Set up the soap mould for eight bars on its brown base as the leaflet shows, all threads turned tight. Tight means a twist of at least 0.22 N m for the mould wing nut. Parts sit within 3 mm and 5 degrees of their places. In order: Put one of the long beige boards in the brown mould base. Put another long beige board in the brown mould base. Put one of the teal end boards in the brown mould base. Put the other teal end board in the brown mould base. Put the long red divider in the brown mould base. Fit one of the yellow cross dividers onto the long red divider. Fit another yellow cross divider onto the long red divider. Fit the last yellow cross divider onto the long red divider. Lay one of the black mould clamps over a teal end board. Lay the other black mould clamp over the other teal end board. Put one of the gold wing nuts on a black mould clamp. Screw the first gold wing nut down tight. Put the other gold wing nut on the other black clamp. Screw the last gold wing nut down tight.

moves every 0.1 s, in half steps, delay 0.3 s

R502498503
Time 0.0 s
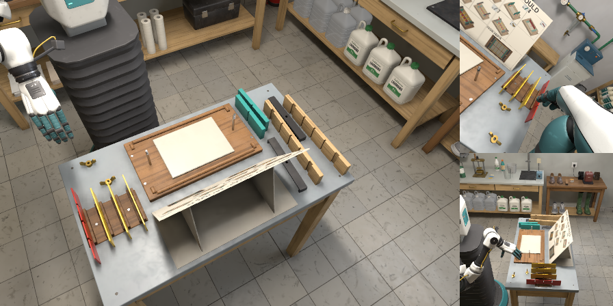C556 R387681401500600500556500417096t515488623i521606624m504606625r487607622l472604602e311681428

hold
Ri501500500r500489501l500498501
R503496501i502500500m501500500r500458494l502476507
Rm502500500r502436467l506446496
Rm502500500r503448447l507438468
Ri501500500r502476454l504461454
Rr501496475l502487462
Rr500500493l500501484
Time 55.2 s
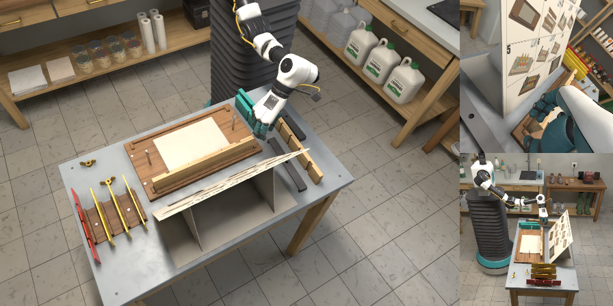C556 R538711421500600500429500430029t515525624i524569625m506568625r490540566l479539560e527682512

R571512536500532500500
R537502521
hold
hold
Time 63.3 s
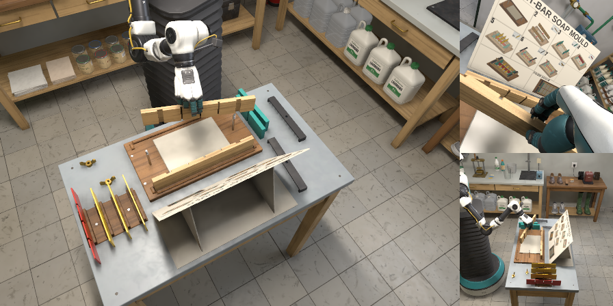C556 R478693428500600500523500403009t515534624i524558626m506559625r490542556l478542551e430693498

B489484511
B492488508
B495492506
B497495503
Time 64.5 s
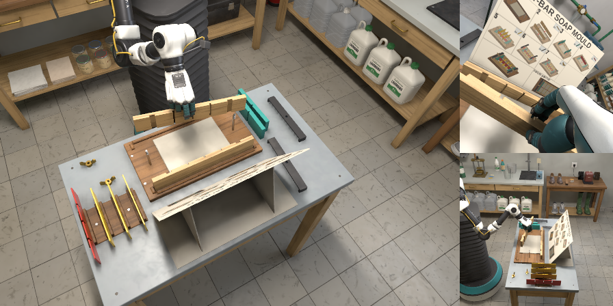C556 R471697427499600500534501406009t515534624i524558626m506559625r490542556l478542551e416694492

R467558539501490493500
R480534525
R492510511501500497500
hold
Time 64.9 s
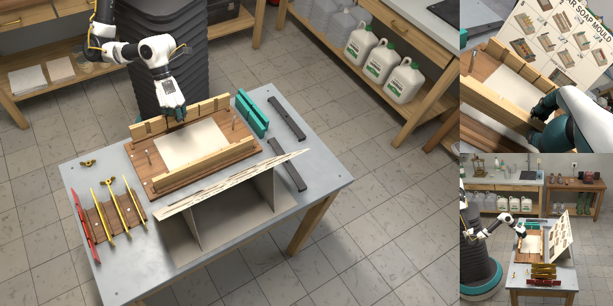C556 R462711436501600499548499412009t515534624i524558626m506559625r490543556l478542551e390695498

hold
hold
hold
hold
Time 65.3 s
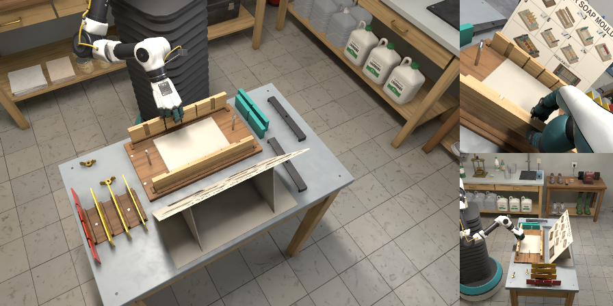C556 R460714438504600500549498413009t515534624i524558626m506559625r490543556l478542551e381692499

R503498501
hold
hold
R501496502
hold
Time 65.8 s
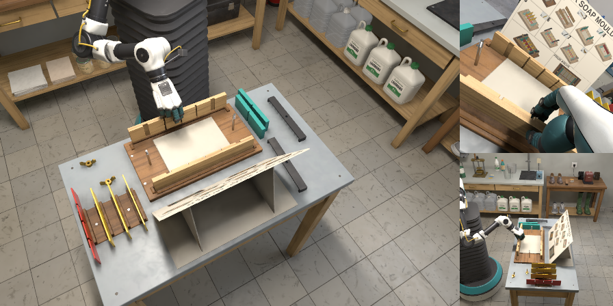C556 R460714438503600500549498413009t515534624i524558626m506559625r490543556l478542551e381693499

R501498502
R502506503502500499500
R502516503503500501500
R502524503503500501500
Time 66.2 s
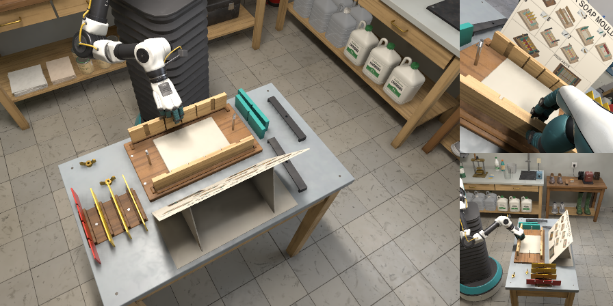C556 R460714438503600500549498413009t515534624i524558626m506559625r490543556l478542551e381693499

R502524503503502501500
R502516503
R501510502
R502506503
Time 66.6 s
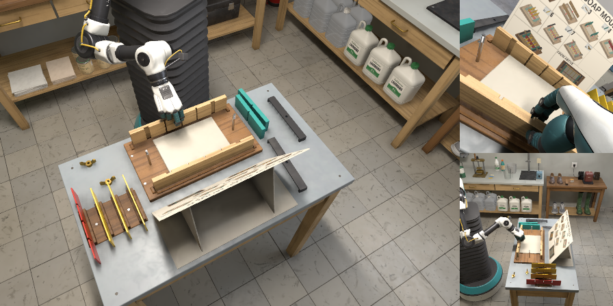C556 R460719438503600502549500413009t515534624i524558626m506559625r490543556l478542551e382694501

R500504504
R498502501
R498502497
R503502501
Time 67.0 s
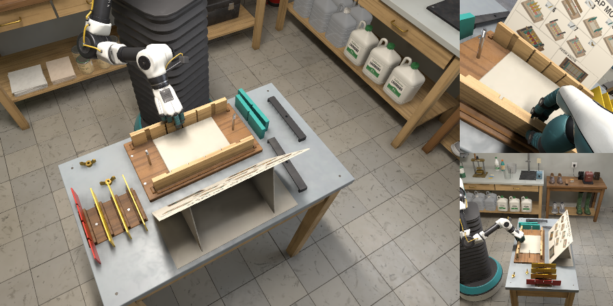C556 R460721438503600502548500412009t515534624i524558626m506559625r490543556l478542551e383696503

R506500506
R506502506
R501502502
R500500500
